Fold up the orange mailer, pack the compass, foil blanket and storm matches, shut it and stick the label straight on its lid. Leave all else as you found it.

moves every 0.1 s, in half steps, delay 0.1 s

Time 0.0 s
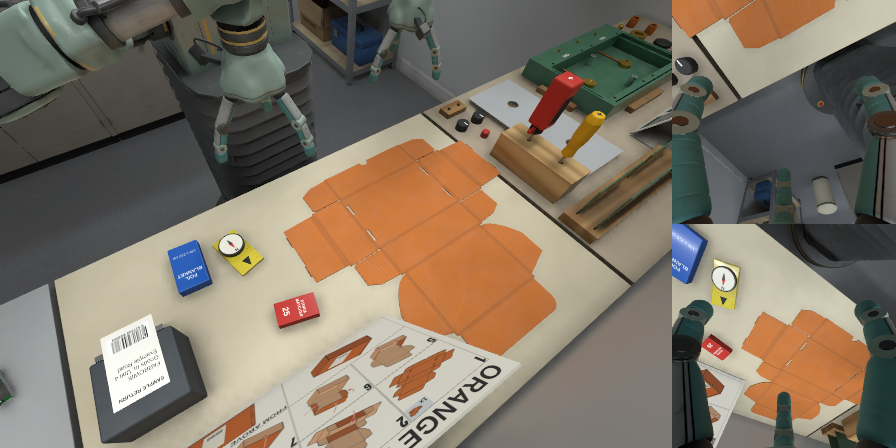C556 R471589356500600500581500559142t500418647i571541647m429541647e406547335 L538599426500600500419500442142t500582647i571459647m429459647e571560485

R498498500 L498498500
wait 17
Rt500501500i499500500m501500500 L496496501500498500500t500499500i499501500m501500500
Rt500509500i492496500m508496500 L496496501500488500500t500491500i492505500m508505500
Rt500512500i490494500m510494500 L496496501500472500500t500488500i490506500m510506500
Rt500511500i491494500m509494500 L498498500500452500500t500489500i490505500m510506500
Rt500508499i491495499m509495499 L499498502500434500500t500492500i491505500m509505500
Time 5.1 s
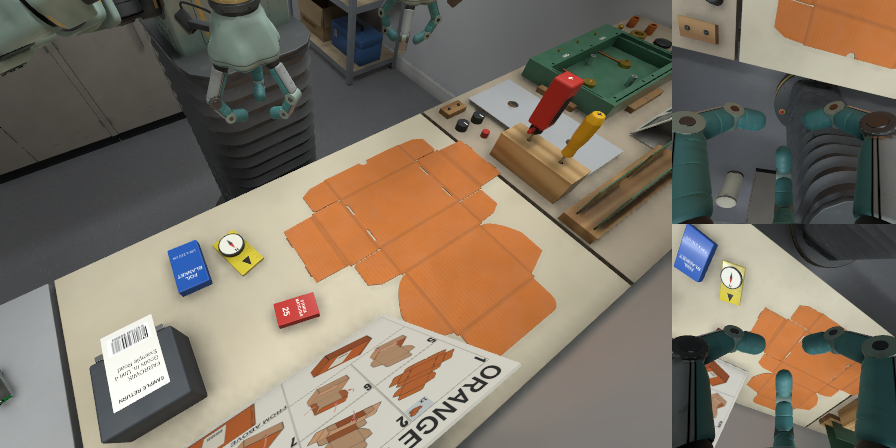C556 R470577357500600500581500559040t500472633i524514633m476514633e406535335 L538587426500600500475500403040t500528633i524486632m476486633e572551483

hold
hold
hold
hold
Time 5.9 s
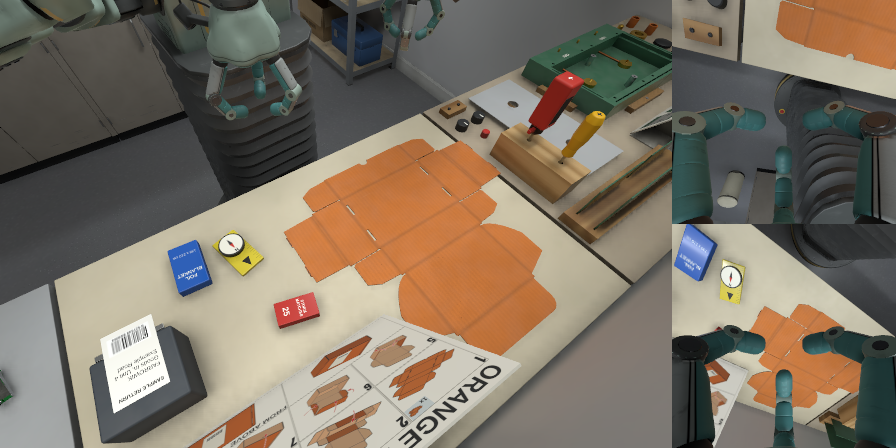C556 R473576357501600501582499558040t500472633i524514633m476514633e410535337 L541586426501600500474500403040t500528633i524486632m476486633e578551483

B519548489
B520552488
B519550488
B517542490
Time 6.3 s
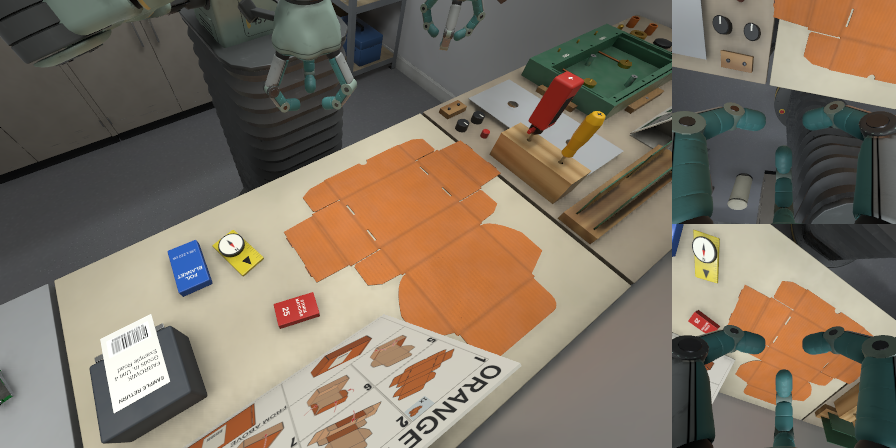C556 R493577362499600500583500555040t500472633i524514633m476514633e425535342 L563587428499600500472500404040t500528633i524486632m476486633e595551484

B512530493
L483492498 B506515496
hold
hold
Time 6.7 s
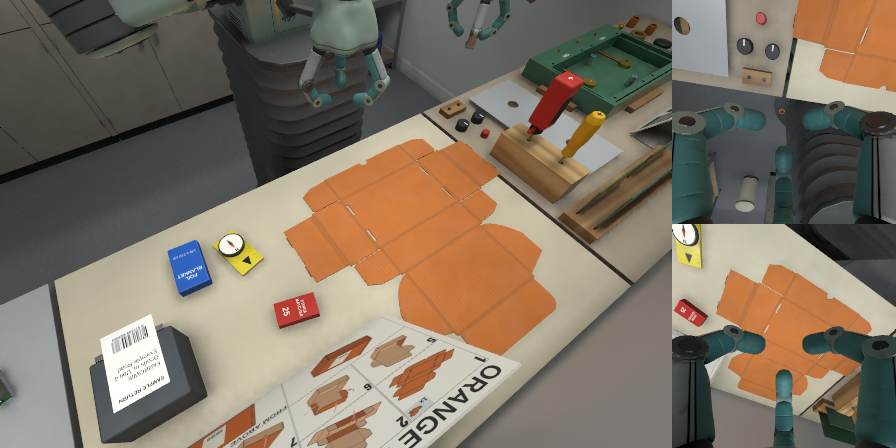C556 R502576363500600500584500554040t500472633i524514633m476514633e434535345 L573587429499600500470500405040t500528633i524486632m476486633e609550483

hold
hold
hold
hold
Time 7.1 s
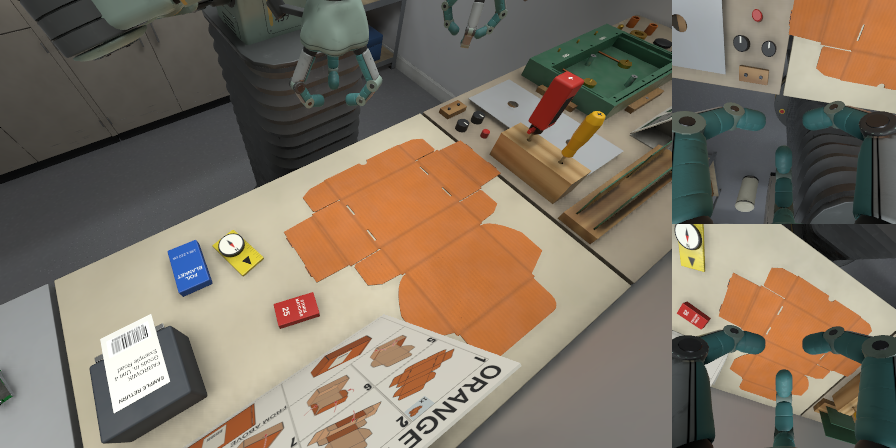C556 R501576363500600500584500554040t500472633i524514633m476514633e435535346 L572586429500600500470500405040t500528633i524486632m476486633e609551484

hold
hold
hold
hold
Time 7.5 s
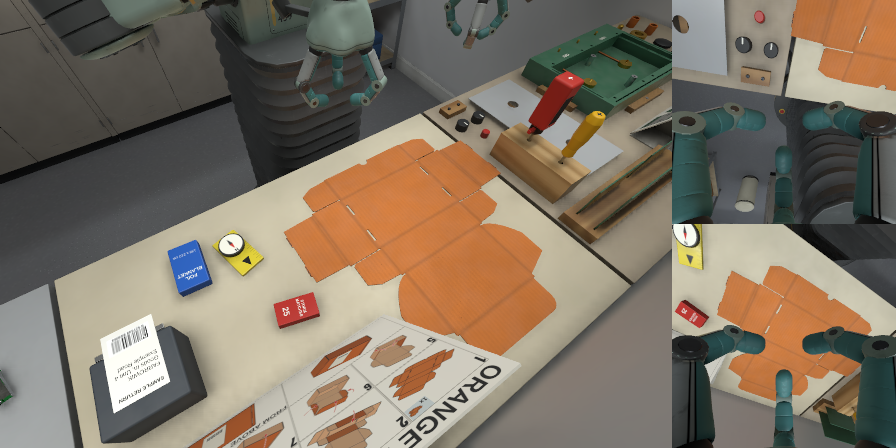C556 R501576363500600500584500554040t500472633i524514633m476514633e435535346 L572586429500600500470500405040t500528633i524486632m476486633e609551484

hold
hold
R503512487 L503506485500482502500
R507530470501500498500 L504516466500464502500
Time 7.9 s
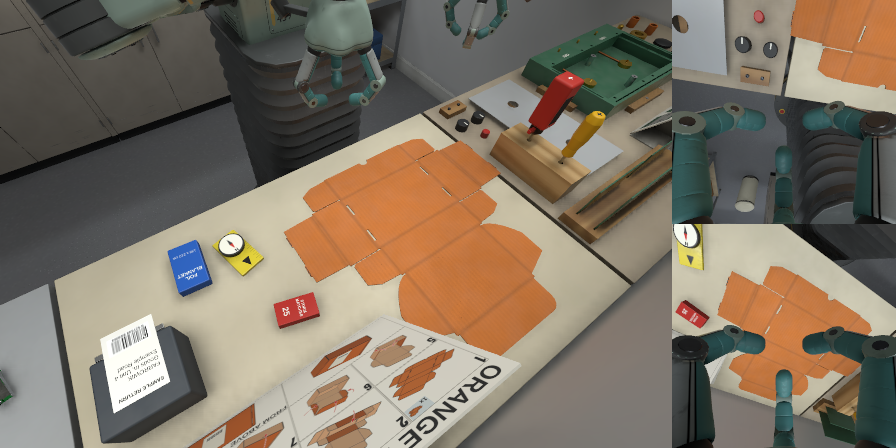C556 R501577363500600500584500554040t500472633i524514633m476514633e435535346 L572587428499600500472500404040t500528633i524486632m476486633e609551483

R515554443503500495500 L510530438501436504500
R521574421504500493500 L513540417501414506500
R524586408504500491500 L517548404499400506500
R525590406504500491500 L518550399499394506500
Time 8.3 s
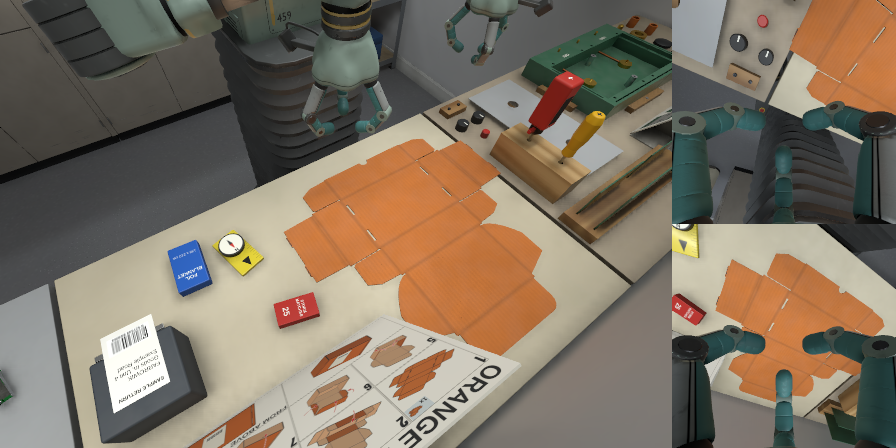C556 R504585354502600502584497554040t500472633i524514633m476514633e435540344 L574592419497600500506500400040t500528633i524486632m476486633e609555478

R527590405504500491500 L518552399501392506500
R528590407504500491500 L518552401501392506500
R528590407504500491500 L520552401502392508500
R528592407502500491500 L520552399502392508500e473540430
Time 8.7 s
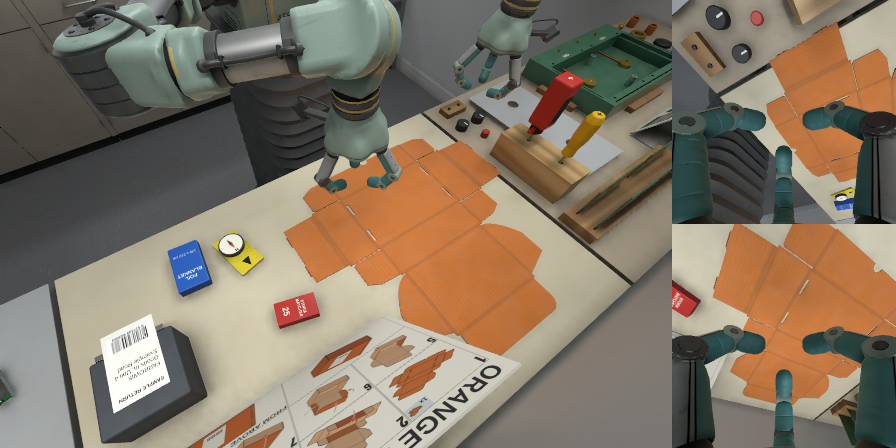C556 R510602336508600506584490554040t500472633i524514633m476514633e436553342 L578601400493600498568503426040t500528633i524486632m476486633e606565463

R526592410503500493500 L520552399504390507500e469536427
R525596414503500493500 L520550399506390509500e464534424
R522600427503500493500 L520550399507390511500e462528425
R515604443 L520552401507392511500e458526424
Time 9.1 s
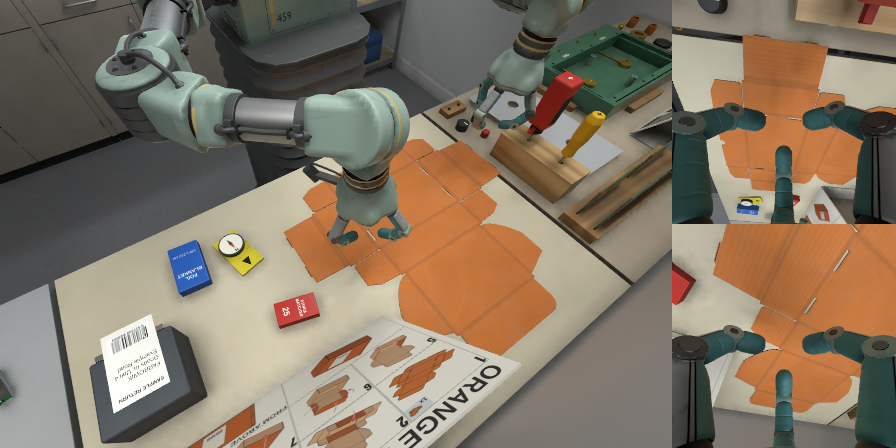C556 R514616323511599508583486553040t500472633i524514633m476514633e440560343 L581609385490599496596508472040t500528633i524486632m476486633e602570455

R508596465 L520554403506396509500e454524425
R505578485 L517558408506400509500e449526424
R499550496 L514568421506412507500e450530434
R499524502500500498500 L510578438504430507500e454536445
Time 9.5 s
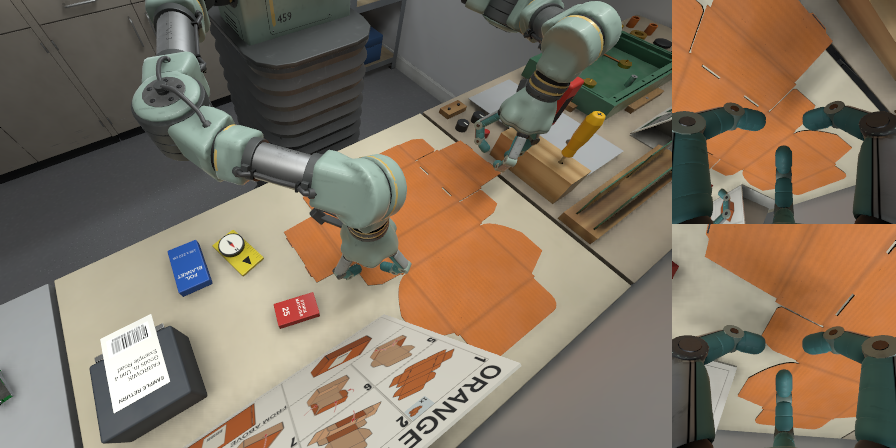C556 R516632317512599509583485553040t500472633i524514633m476514633e445569344 L585619368487599494595514530040t500528633i524486632m476486633e595574443

L507580461501454504500
L504572483
L501550496
hold
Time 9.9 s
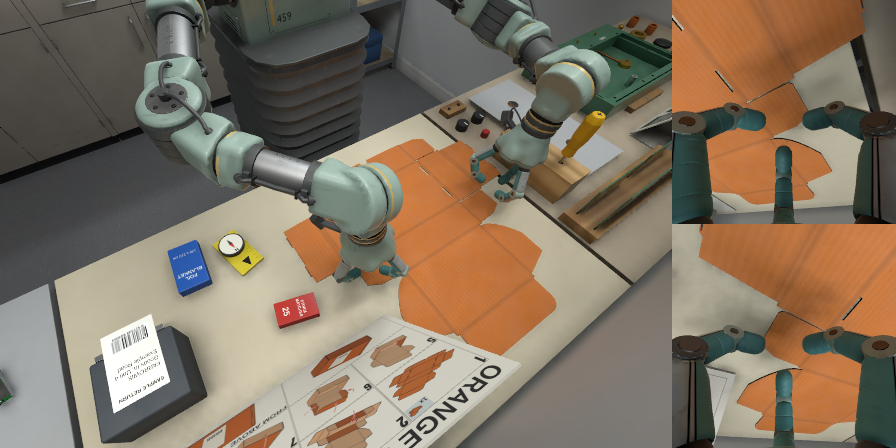C556 R516634317513599509583484553040t500472633i524514633m476514633e445571344 L586632362487599492583516553040t500528633i524486632m476486633e589581437

hold
hold
hold
R500514502 L500516502
R500532502 L500532500
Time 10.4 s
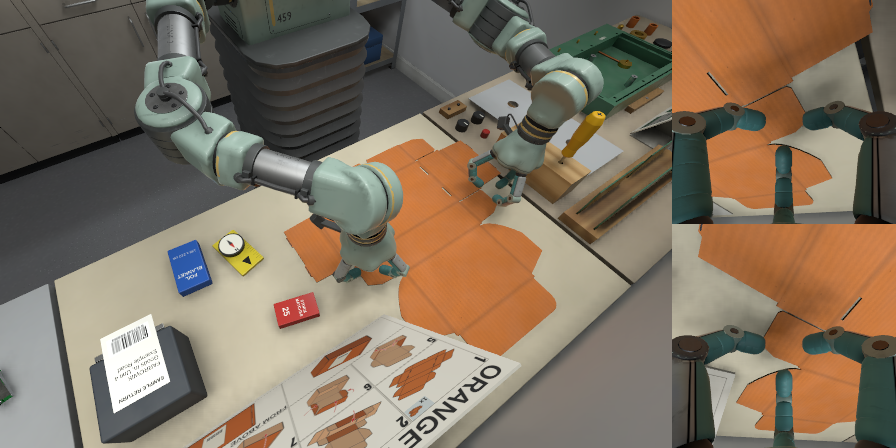C556 R516634317513599509583484553040t500472633i524514633m476514633e445571344 L586634361487599491583516553040t500528633i524486632m476486633e589582437

R500540502500502500500 L500542500
R500536502 L500536500
R500526502 L499526502
R501518504 L496516501500500500500
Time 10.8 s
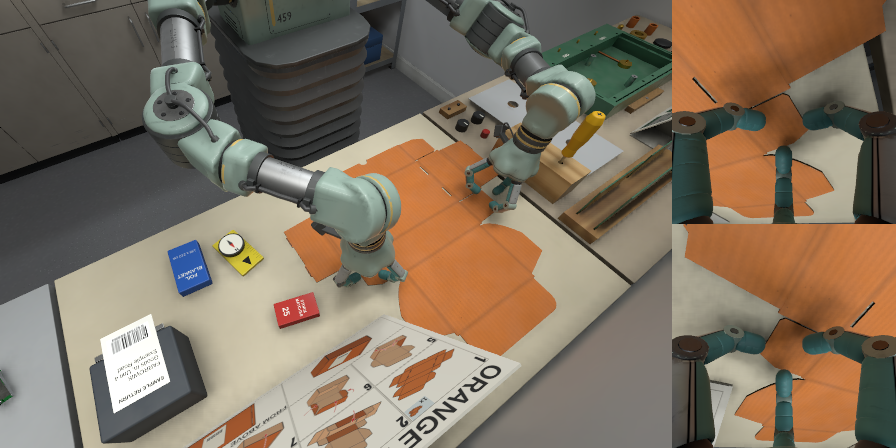C556 R516639317513599509583484553040t500472633i524514633m476514633e446575345 L586640361487599491583516553040t500528633i524486632m476486633e588585437

R504508507 L492508500
R509502510 L487502497
R513502511 L485502495
R512500509 L486500493
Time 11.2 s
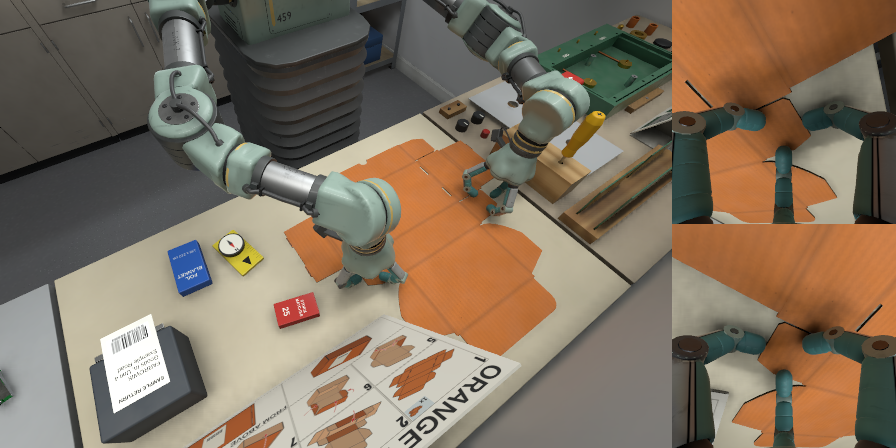C556 R517642318513599508584484553040t500472632i524514633m476514633e447576345 L585642361487599491583516553040t500528632i524486632m476486633e587586436

R510490508 L488490494
R508478508 L488480494
R510462508504498493500t500503500 L488464494496502507500t500497500
R511448512508498484500 L485448495491502514500
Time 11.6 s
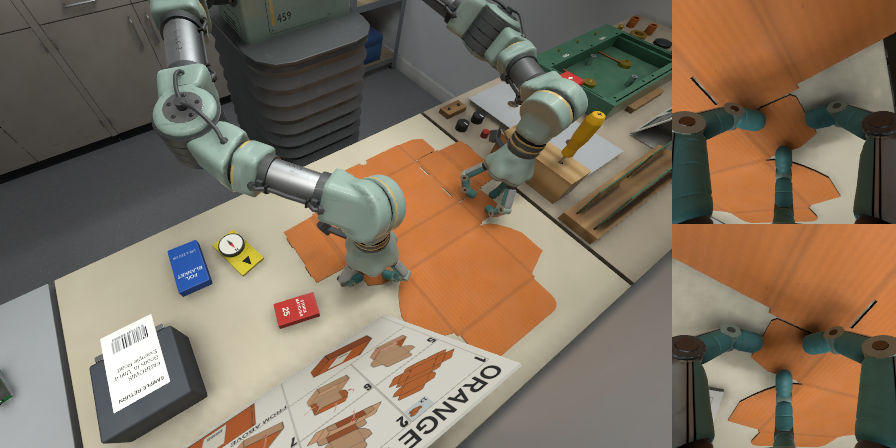C556 R519641318513599508584485552042t500469634i524514633m476514633e448575346 L584641360487599492583515553042t500531634i524486632m476486633e586586435

R516436517513498476500t500506498 L478434493485500522500t500494498
R526430525516500474500t500508497 L468428487482500527500t500492497
R540434532518500471500t500510496 L454434478482500529500t500491496
R552446539520498471500t500511496 L444446470482502529500t500490496
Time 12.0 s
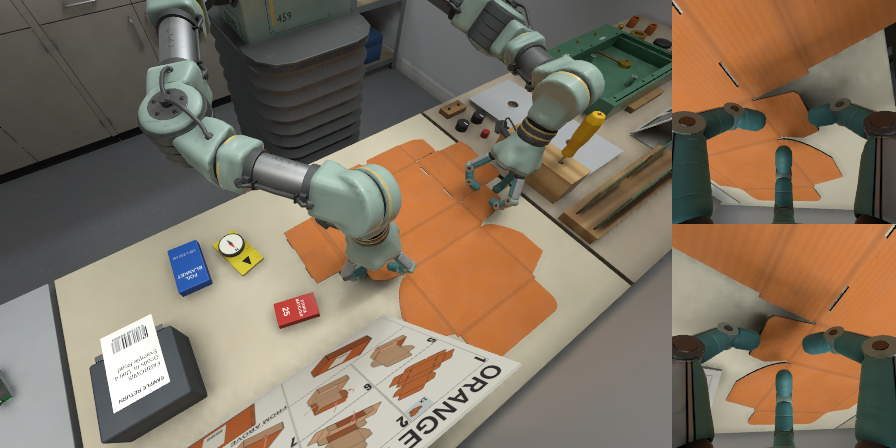C556 R521630319524596514581472551043t500467634i524514633m476514633e444573344 L582630358477596484581528552043t500533634i524486632m476486633e589583437

R562472545515498478500t500509497 L432470463487502524500t500491497
R564494547511500485500t500504500 L429494461492502516500t500496500
R564510547t500499502 L429510461t500500502
R562522545t500496504 L434522462497500505500t500504504
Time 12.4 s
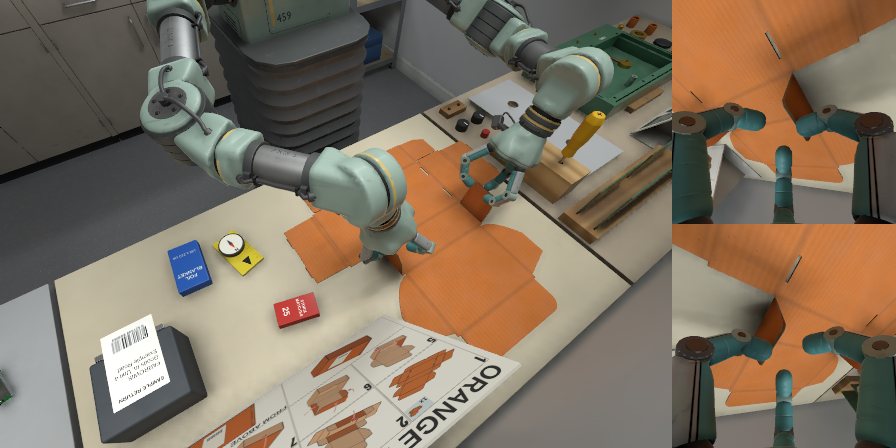C556 R531625326535591521577459549034t500480627i524514633m476514633e448574345 L572625352466591478577541549034t500520627i524486632m476486633e585584433

R557528540t500495504 L440528465t500504504
R551530535t500495503 L446532470t500504504
R540538532 L454538478t500504503
R533542525t500496502 L463540482t500504502
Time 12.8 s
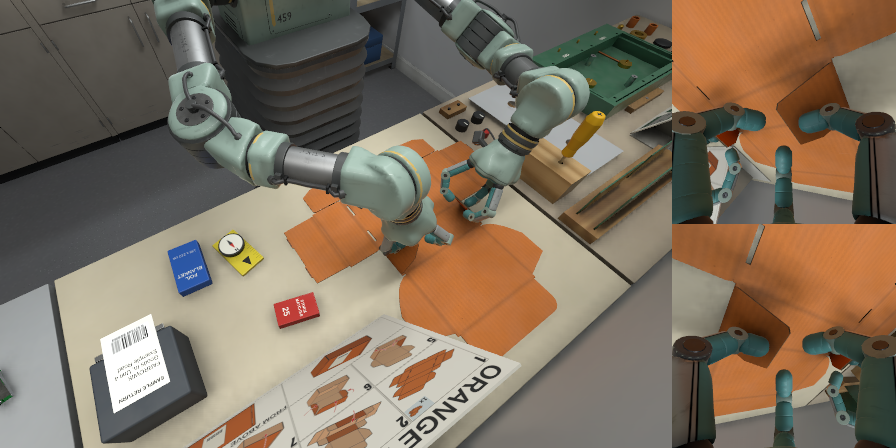C556 R540629331535591522577458548038t500475632i524514633m476514633e454577347 L563630346464591478577542548037t500525632i524486632m476486633e581587430

R523542517 L474542487t500503501
R515536513 L482538492
R508526508t500499500 L491524496t500501500
R503510505 L494510499
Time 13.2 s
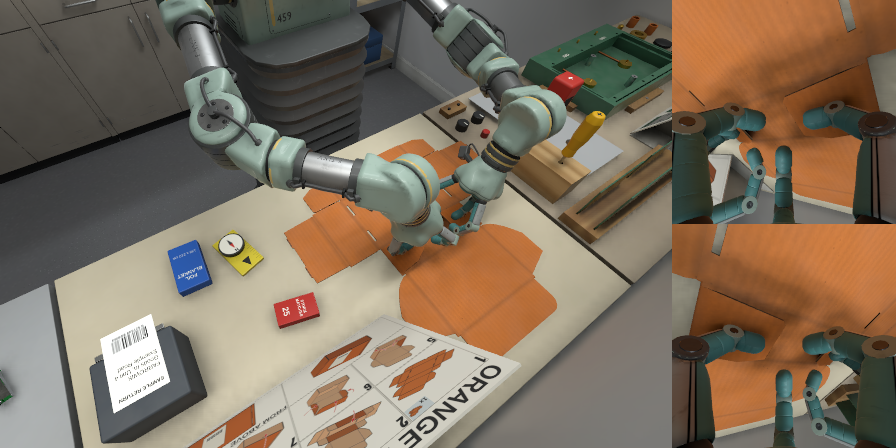C556 R544636334536591522577458548040t500471634i524514633m476514633e458581350 L559637344464591477577542548040t500529634i524486632m476486633e576590427

R501496506 L496496501t500501500
R501480506 L496480501
R501456504t500501500 L496458501
R497434505 L496438501t500500499e502476491
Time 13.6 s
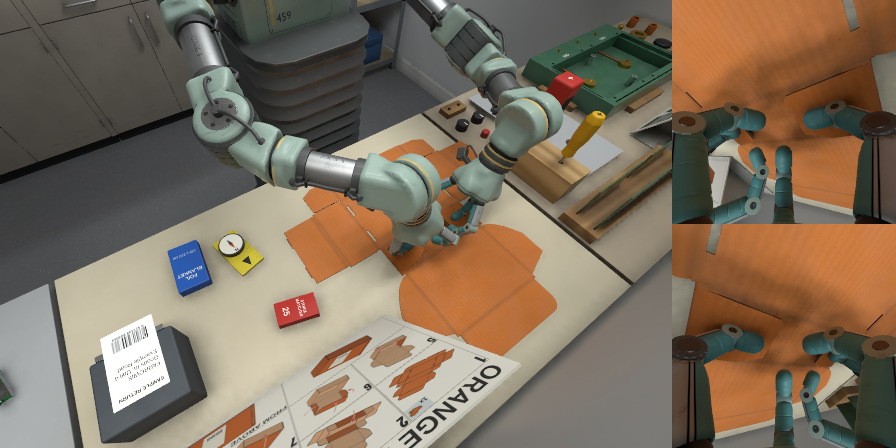C556 R545636335535591522577459549041t500470633i524514633m476514633e459581350 L558636343465591478577541549040t500529633i524486632m476486633e576590427

R492428510500498498500 L497444505t500499499
R484434520498494499500
R467446536490482500500 Lt500499500
R451456553482468500500t500501500 L500494502500502500500t500501500i501499500m499500500
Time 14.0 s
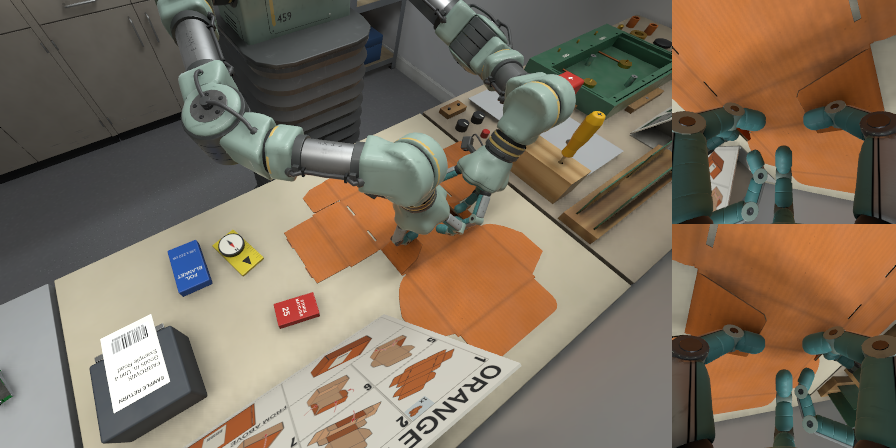C556 R544626336536591522576458549040t500471633i524514633m476514633e457576348 L558629343465591477577542548040t500529633i524486632m476486633e577587427

R432472569471452501500m501500500 L496494501500510498500t500501500
R418484581466440502500t500501499i499499499m501499499 L493492504499520494500t500502500i502499500m498499500
R414494588462432503500i499499500m501499500 L487490505497536488500i502499500m498499500
R417500593462426505500 L483488506496550484500t500503500i503499500m497498500
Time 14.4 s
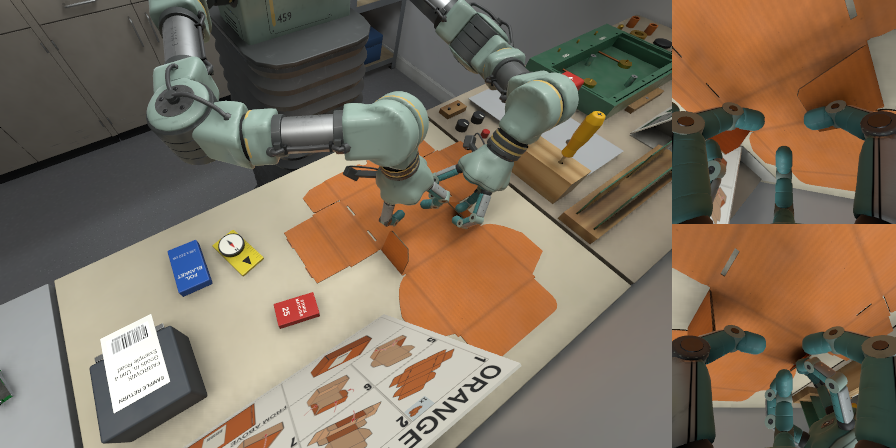C556 R535621345531594517563467570039t500472633i524514633m476514633e447572345 L558628343464591479579541545042t500530633i525485632m475486633e577586426

R433506600463422507500t500502499i497498499m503498499 L481486506496558482500
R449508606463420511500t500500501i499500500m501500500 L481484506495562481500t500503502i503498503m497498503
R467512613464416514500t500502500i497498499m503498499 L481484508495562481500t500502503
R478514618463414517500i500500501m500500501 L481484508495564481500t500502503i503498504m497498504
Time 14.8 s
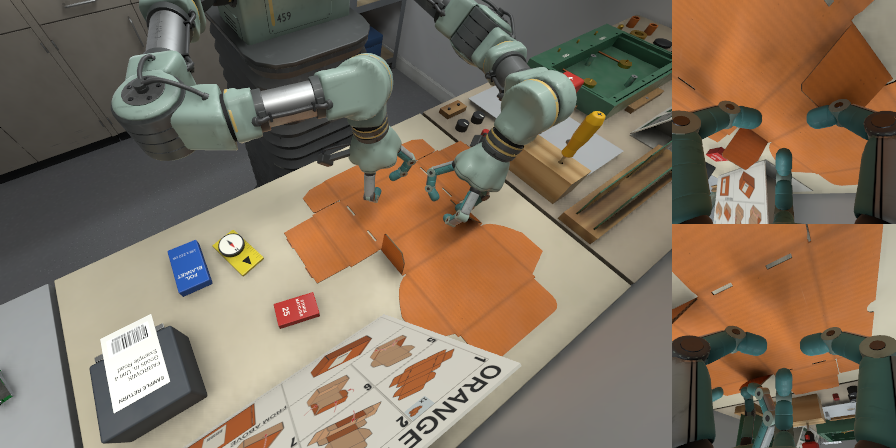C556 R523622360523597507527487595035t500474632i522512632m478512632e440567343 L555627344468594487592534518048t500533633i528484633m472484633e575580422

R485516619463412519500t500502499i497499499m502499499 L482484510495564481500t500502502
R487518618465412518500t500501500i501501500m499501500 L482484510495564481500t500502503i503498504m497498504
R488526608469420517500 L479486509495562481500t500503504i502499503
R491536593473432515500t500500501m499501501 L479486509495562481500i502499503m498499503
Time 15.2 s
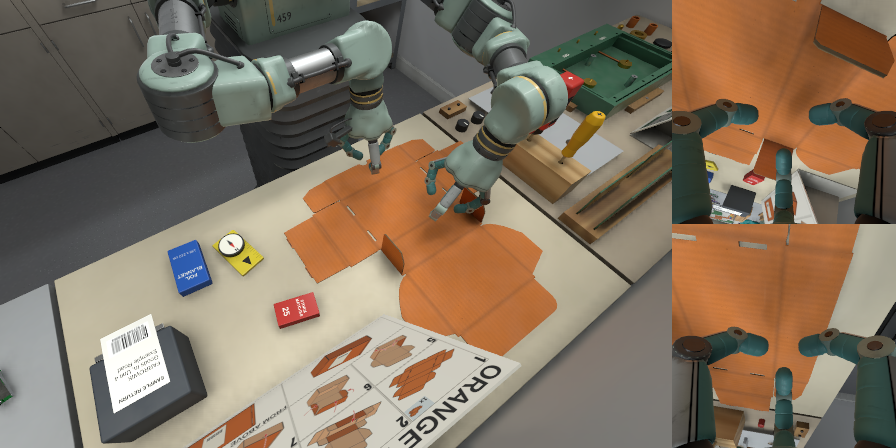C556 R520625379513599495479508597032t500475632i520512632m479512632e453561345 L552625345475597495596523483055t500535636i531482637m469482637e573574419

R493546565480452511500 L479486509495562481500t500503503i502499502m498499502
R495546540489472505500 L479486509495564481500i502499503m498499503
R496534519 L479484507495564481500t500503503i502499503m498499503
R498518509 L479486507497562480500i502499503m498499503
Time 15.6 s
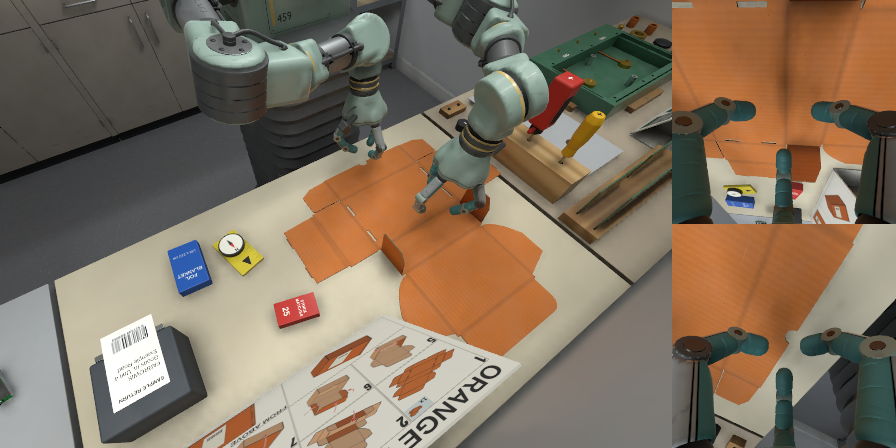C556 R518633391509599485448517584035t500475633i522513632m478513633e466560350 L549622347487599500583511446063t500539641i535480641m465480642e570568416

L479494509498558482500t500503503i502499503m498499503
R499500502500500500500 L481506508496554484500t500503503
L485532508497542488500e488518494
L489556507498530490500e486540495
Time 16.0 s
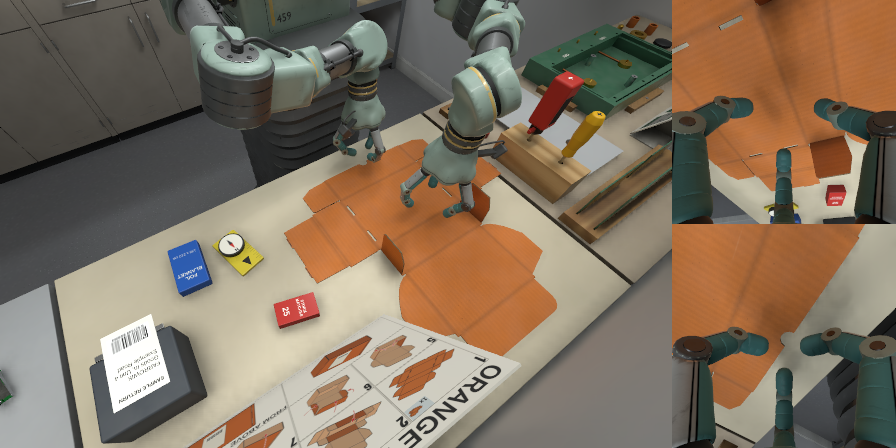C556 R518634391510598485447517583035t500475633i522513632m478513633e466561350 L547622347496600501565503424069t500542644i537479645m463478645e569565415

L493570506499518494500
L497568505
L499546502
hold
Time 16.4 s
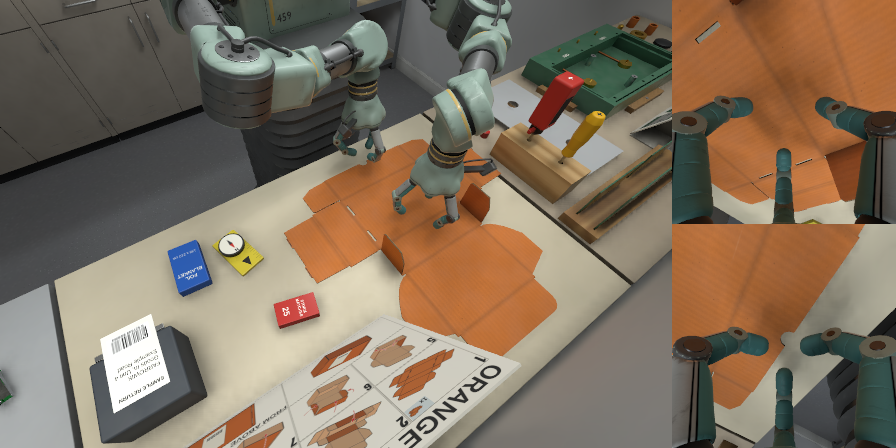C556 R518634391509598485447517583035t500475633i522513632m478513633e466561350 L546632348500600500554500416070t500543646i537479645m463478645e568572415

hold
hold
hold
hold
hold
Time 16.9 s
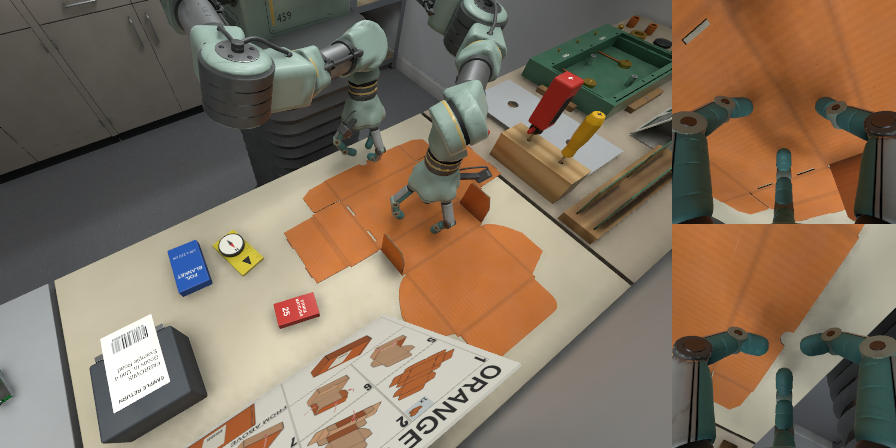C556 R518635391509598485447517583035t500475633i522513632m478513633e466561350 L546635348500600500553500415070t500543646i537479645m463478645e567574415

L501496504
R500498502
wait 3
R500514500 L500512502
R500530498 L500528500
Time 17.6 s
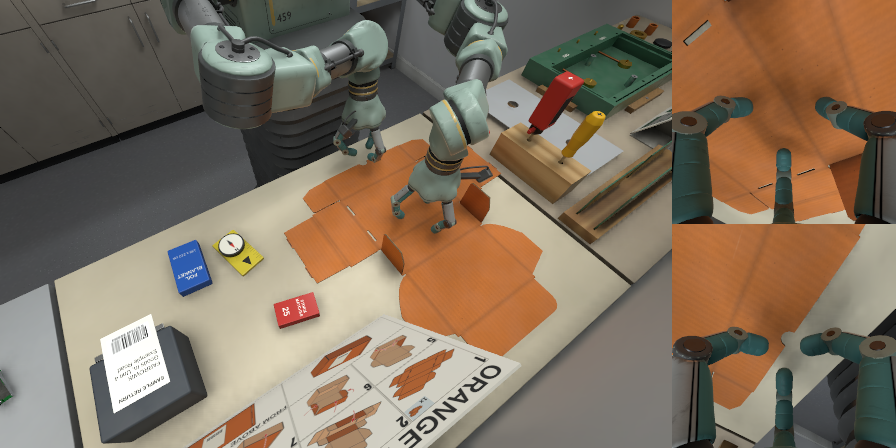C556 R518635391509598485447517583035t500475633i522513632m478513633e466561351 L546635348500600500553500415070t500543646i537479645m463478645e567574415

R500540498 L500540500
R500536500 L500540502
R500526500 L499536504i500500501
R501518498 L499542504
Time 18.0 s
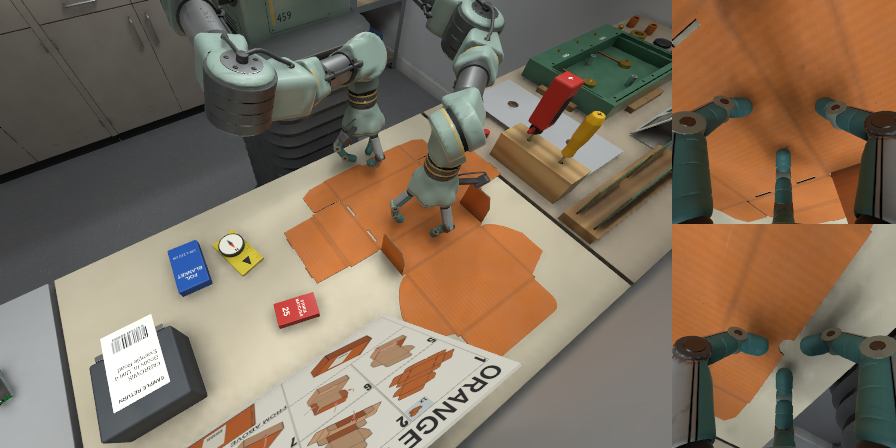C556 R518640391509598485447517583035t500475633i522513632m478513633e466566351 L546638347500600499553499416070t500543645i537478644m463478644e566576415

R504510491 L501544504
R507506486 Lm499501502
R509504486
R509502486498500500500i500500501 Li500501503
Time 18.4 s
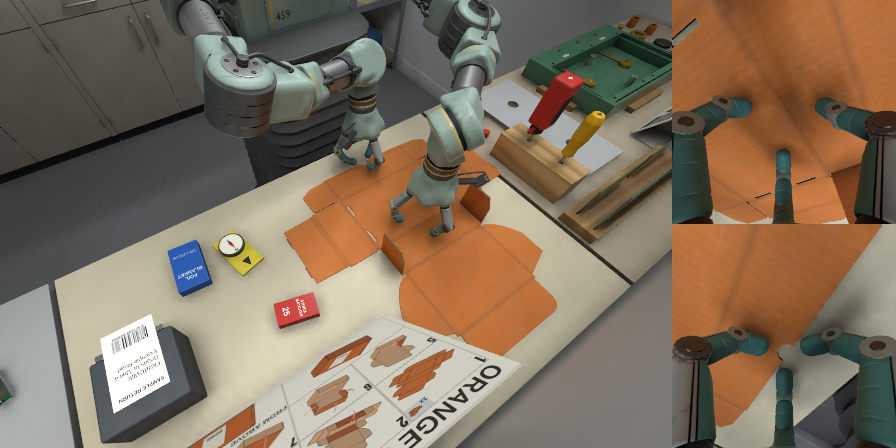C556 R519642391510598485447518583034t500475633i522513632m479513632e466567351 L546639347500600499554499416070t500543645i537478644m463478644e566576415

R507496488490500494500m499499501 Lm499501503
R507492488481500488500i500498501 Lt500500501
R506490490473500482500m498496501 Lm499502503
R506488490469500481500i500496500m499496500 Li500501503
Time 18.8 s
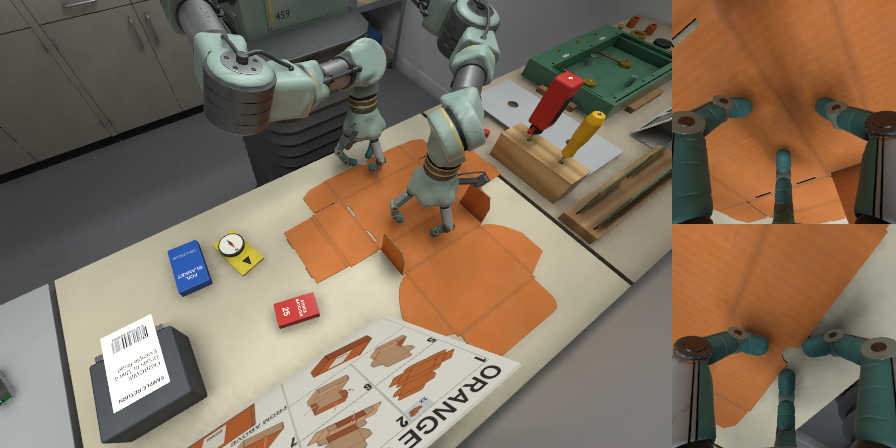C556 R519642390512598482448522582036t500475633i522516633m479516633e467566351 L546639347500600499554499416070t500543645i537478644m463478644e565576415

R506488492468500479500i500495500m499495500 Li500501504m499502503
R506488492471500480500m499494500e540470521 Lt500500501
R506486492473500482500i500493499e542460523
R506484490476500485500m500492499e540458523 Lm498501503
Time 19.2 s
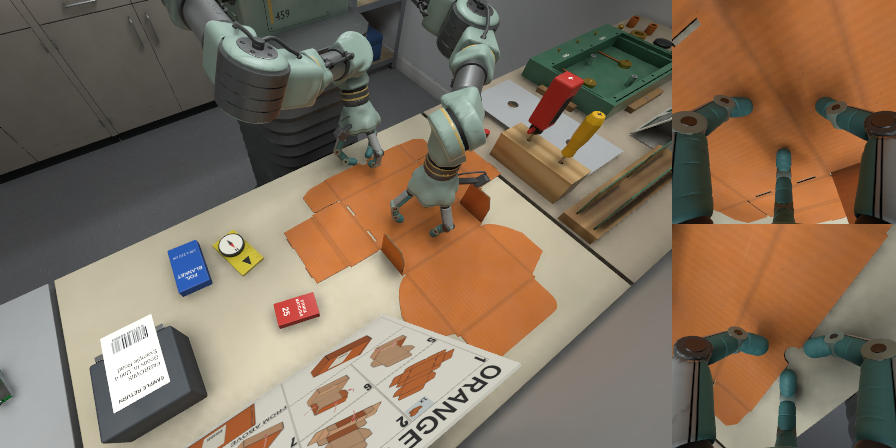C556 R519640390523591465451542576038t500475633i521518633m478518633e474561354 L546638348500600500554500416070t500543646i537479645m463479645e565576414

R507484488483500488500i500492499e529466520 Li500500503
R509484488488502491500m500491499
R511482485i500491499m500490499 Lt500499500i500499503
R512478483498502499500i500490499
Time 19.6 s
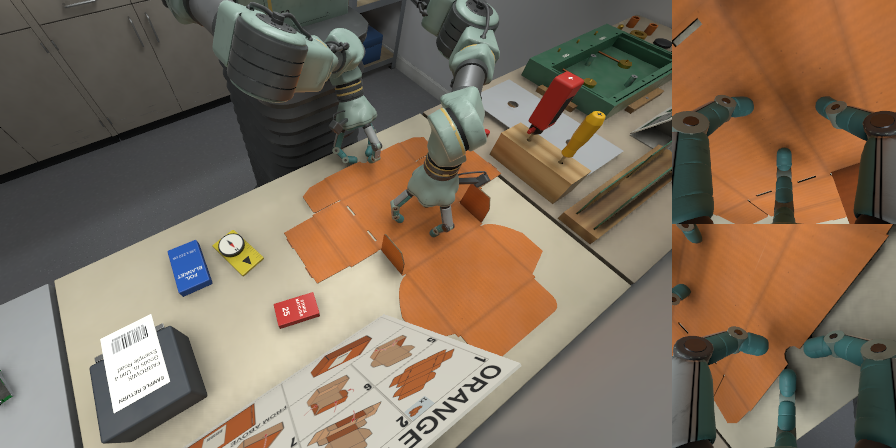C556 R519637390528586457454552572037t500475633i521517633m478517633e478556357 L546638348500600500553500415069t500544646i537479646m463479646e565576414

R513474478502502500500i500490499m499489499
R516472474504500501500i501489499m499489499 Lm497500502
R521468466507500503500m499489499
R526468461509500504500i501491499m499490499 Lt500498499i501497502
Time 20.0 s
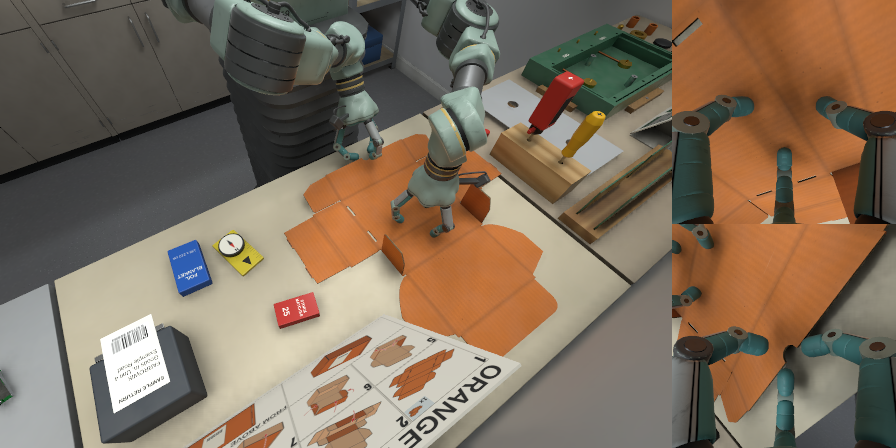C556 R520633389527586458453550573034t500475633i522513632m478513632e475553356 L546638347500600500553500415069t500544646i537480646m463480646e565576414

R532468451512502506500 Lm497498501
R536472444512502507500 Li501496502
R538480436507502504500i501496502m498496502 Lt500499500m497497502
R540490433500500502500i502498503m498500503 Li501496503
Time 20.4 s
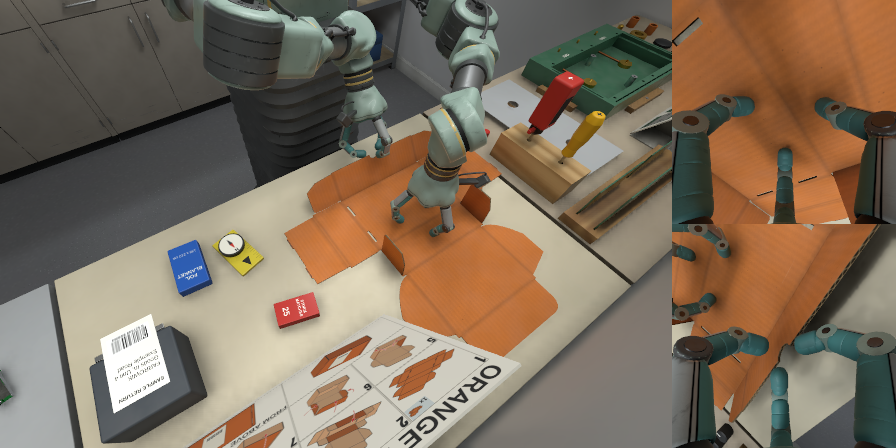C556 R524627383524590463452544576030t500475633i522505629m479505629e469550352 L546638347500600500553500415068t500542645i537480645m463480645e565576414

R540502435496500499500i502501505m497503505 Li501496503
R539512438495500497500i502504505m497505505 Li501496503
R534522445495500495500i503506506m496507506 Lt500501501m497498503
R530528452495500495500i503508505m496507505 Li501496503
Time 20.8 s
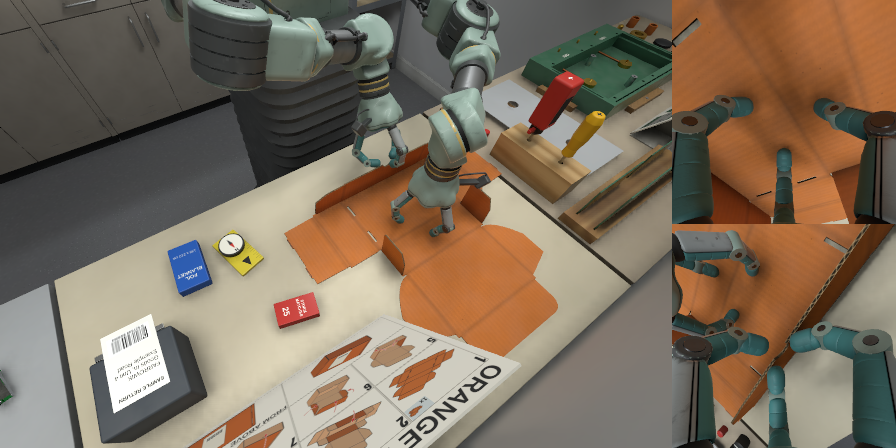C556 R530626374524589461452545575030t500475633i522502630m478504630e467550352 L546638347500600500553500415068t500541645i537479645m463479645e565576414

R523530460i504509506m500505501 Lt500502501m496498503
R521528466i503507503m500503500
R516526474498500499500i502506502m501503499 Lt500503500i502496503
R512520481i501506502m501503499
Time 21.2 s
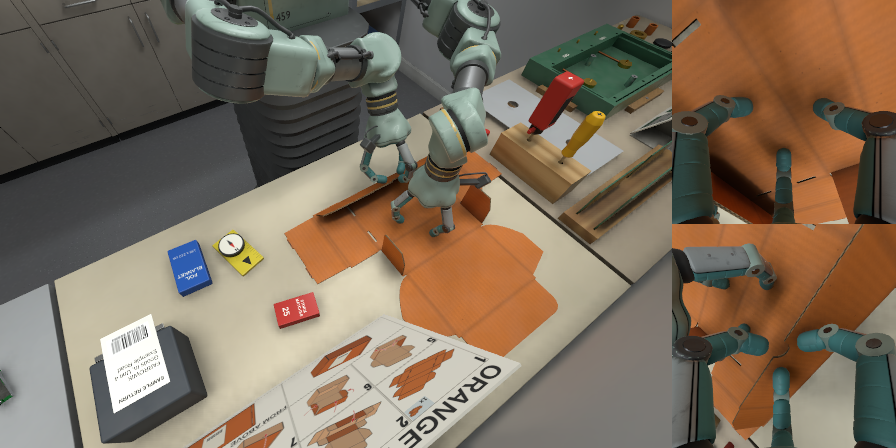C556 R534631367526588459453548574035t500475633i523510634m476511634e467554351 L546638347500600500553500415068t500541645i537479645m463479645e565576414

R507506488i500506502 Lt500504500
R503490493t500498500i501507502m500503500
R498472500 Lt500502501i502495503m496497502
R496456507502500501500t500494500i505507502m497503500
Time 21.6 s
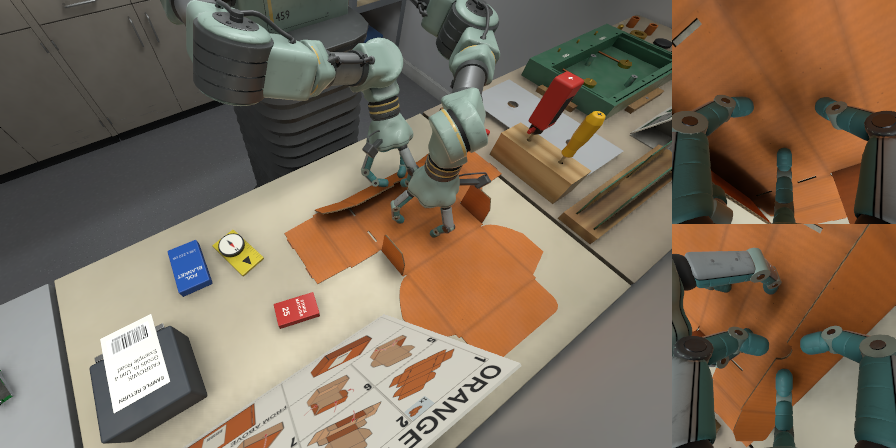C556 R535631366526587459453549574037t500475633i523514633m477515632e467553351 L546638347499600501553501415069t500543645i537479645m463479645e565576414

R494442512504500501500t500488504i514511509m489506508
R488440511505500503500t500484509i517510511m487506511 Lt500503501
R456454512512500507500t500484509i517510510m486506511
R421470514522500513500i504498503m489503507e435476476 L498540509500498500500t500502501i500498502m498499502
